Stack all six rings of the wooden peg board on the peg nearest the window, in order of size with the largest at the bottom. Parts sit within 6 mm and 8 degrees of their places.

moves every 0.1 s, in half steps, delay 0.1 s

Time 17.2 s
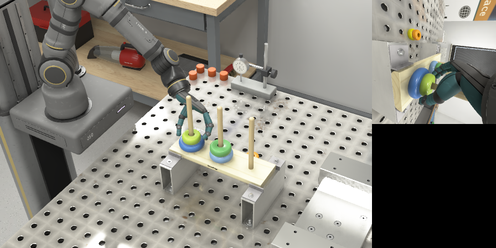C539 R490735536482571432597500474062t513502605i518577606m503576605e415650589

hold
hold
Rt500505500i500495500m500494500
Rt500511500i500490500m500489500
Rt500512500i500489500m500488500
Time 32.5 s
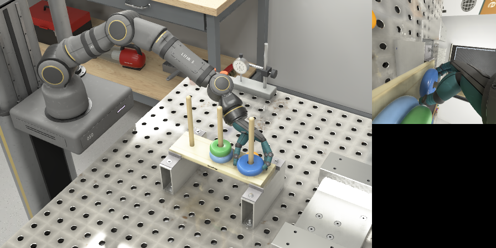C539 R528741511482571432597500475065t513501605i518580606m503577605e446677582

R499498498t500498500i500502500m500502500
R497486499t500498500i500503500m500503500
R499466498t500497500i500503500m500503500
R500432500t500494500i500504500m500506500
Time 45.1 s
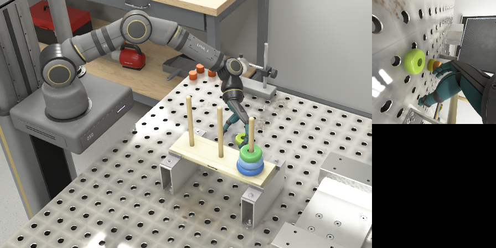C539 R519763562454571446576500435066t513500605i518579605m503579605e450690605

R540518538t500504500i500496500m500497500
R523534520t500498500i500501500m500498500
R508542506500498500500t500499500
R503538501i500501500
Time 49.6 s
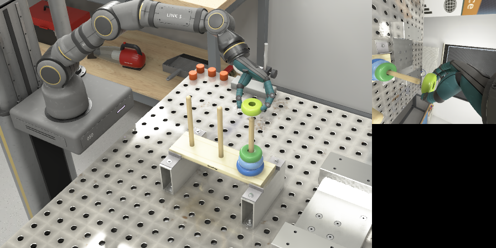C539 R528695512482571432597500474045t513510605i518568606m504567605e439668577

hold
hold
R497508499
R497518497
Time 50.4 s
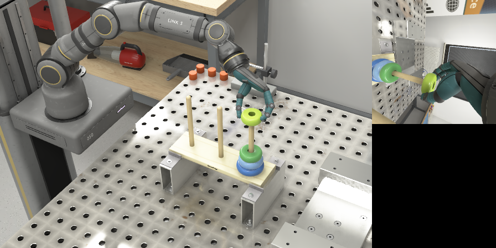C539 R528702511482571432597500474045t513510605i518568606m504567605e438668578

R499602498
R498600501
R498580501
R498556501
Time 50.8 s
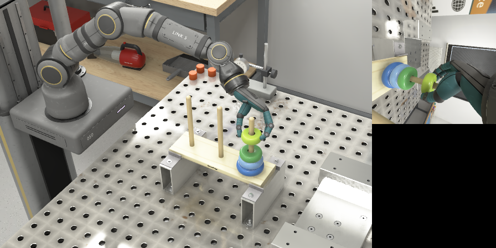C539 R528718511482571432597500474045t514510605i518568606m503567605e440670580

R497530499
hold
hold
hold
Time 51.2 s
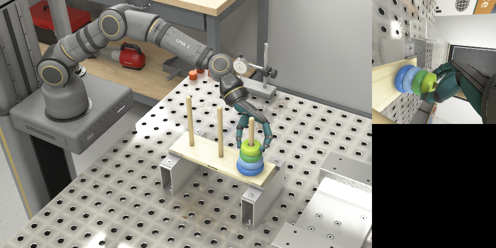C539 R528726511482571432597500474045t514510605i518568606m503567605e442672581

R499500498t501511499i499492499m500497500
Rt500504500i500497500m500499500
Rt500499500i500501500m500501500
R499498498t500499500i500501500m500501500
R499488498t500498500i500502500m500502500
R499470498t500498500i500502500m500503500
R499438498t500495500i500506500m500507500
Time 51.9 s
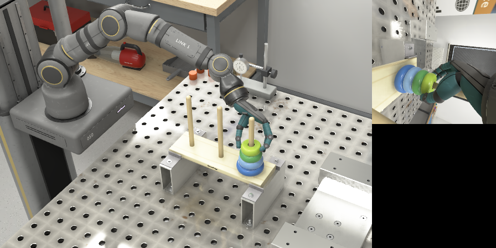C539 R528725511482571432597500474049t514508605i518570606m503568605e442672581

R498412501i500505500
R499402509t499497500i500503500
R500410521
R506436551
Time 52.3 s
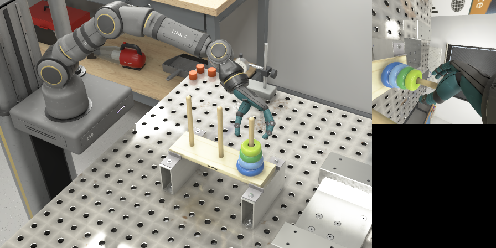C539 R528713512482571432597500474059t514503605i518575606m503574605e439669580

R509462579
R513486605
R513504618
R512530616
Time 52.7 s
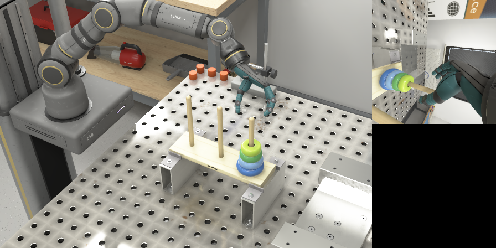C539 R529705523482571432597500474059t513503605i518575606m503575605e438666584

R510556602
R508586575
R505608549
R502622525
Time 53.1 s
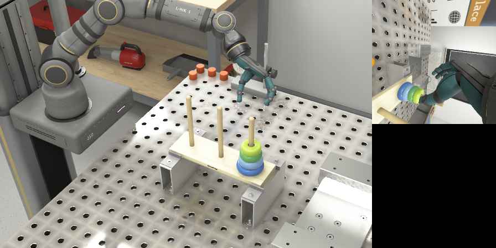C539 R531713541482571432597500474059t513503605i518575606m503575605e438666593

R499630509
R498632501
R499630498
R499626498
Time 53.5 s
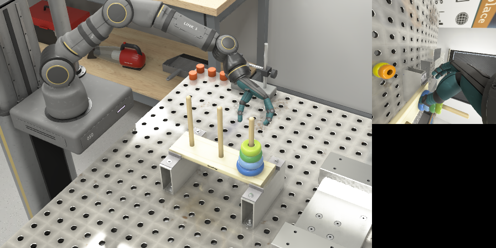C539 R532734545482571432597500474059t513503605i518575606m503575605e443672597

R497616499
R498592501500498500500
R497562499
R499534498
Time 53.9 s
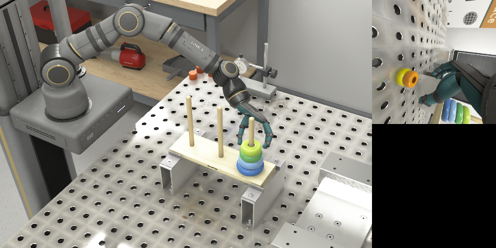C539 R532754545482571432597500474059t513503605i518575606m503575605e448682600

hold
hold
hold
hold
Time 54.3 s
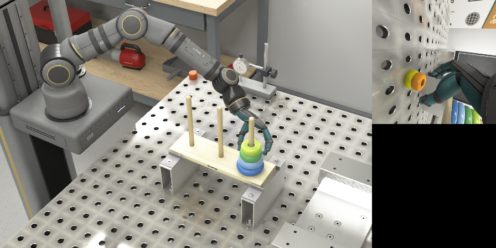C539 R532759545482571432597500475059t513503605i518575606m503575605e449684601

R499510498t500501500m500499500
R499524498t500505500i500497500m500498500
R499546498t500501500i499500500m500499500
R499560498t500506500i500497500m500498500
R497558499t500499500i500500499m500501500
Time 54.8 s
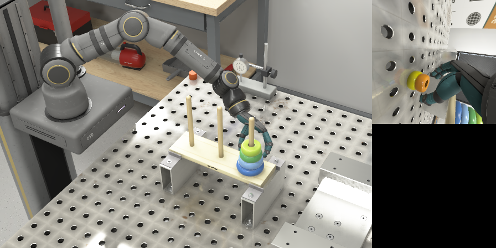C539 R532762545482571432597500474056t513506605i518574606m503574605e450687601

R500544500
R498526501i500501500m500501500
hold
hold
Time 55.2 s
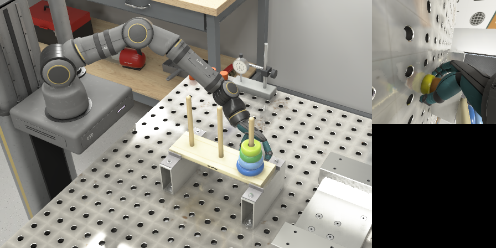C539 R532771545482571432597500474056t513505605i518574605m503574605e452693602

R499500496
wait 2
Rt500504500i501495500m500494500
R499500498t500510500i501489500m500489500
Rt500511500i500488500m500488500
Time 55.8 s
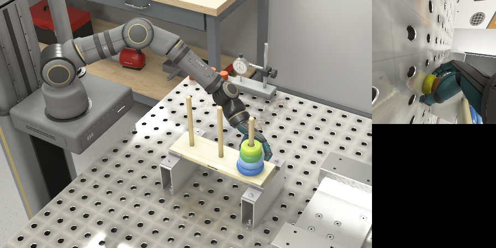C539 R532771545482571432597500475056t513505605i517574605m503573605e452693602

Rt500510500i500488500m500488500
Rt500499500i500496500m500499500
Rt500505499i500498499m500499499
Rt501512498i500496499m501499498
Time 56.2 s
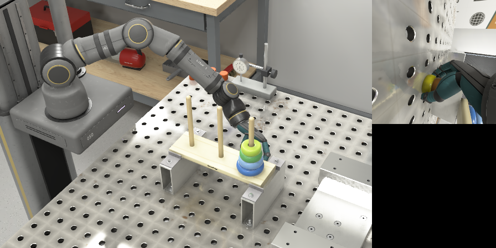C539 R532771545482571432597500475042t513510605i517566606m503563606e452693602

Rt501516498i500494499m501497499
R499492498t501514498i500493499
R499478498t501515498i500491499m500494499
R499450498
